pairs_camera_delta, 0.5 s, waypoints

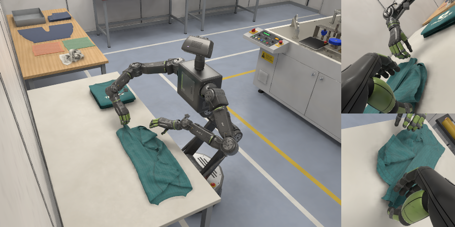R -310 48 2013, -3 82 58, 69 43 -58, 32, tips 15 23 124, 21 70 125, 4 70 125, -13 71 122, -28 73 109. L -84 99 1915, -54 55 63, 76 64 10, 70, tips 15 -4 125, 21 -89 125, 4 -90 125, -13 -90 121, -27 -91 108. Base. Camera 1274, 2 -81 -58

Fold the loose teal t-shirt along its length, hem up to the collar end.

R: position x=+1 y=+28 z=+18 rotation rx=+0.2 ry=+2.7 rz=+1.6 grip=-1 thumb thumb_x=+0 thumb_y=+0 thumb_z=-1 index index_x=+0 index_y=+0 index_z=+0 middle middle_x=+0 middle_y=+0 middle_z=+0 ring ring_x=+0 ring_y=+0 ring_z=+0 little little_x=+0 little_y=+0 little_z=+0 | L: position x=-9 y=+20 z=+29 rotation rx=-0.1 ry=-0.6 rz=-0.2 grip=+1 thumb thumb_x=+0 thumb_y=+0 thumb_z=+0 index index_x=+0 index_y=+0 index_z=+0 middle middle_x=+0 middle_y=+0 middle_z=+0 ring ring_x=+0 ring_y=+0 ring_z=+0 little little_x=+0 little_y=+0 little_z=+1 | base forward=+0 left=+0 turn_left=+0.0
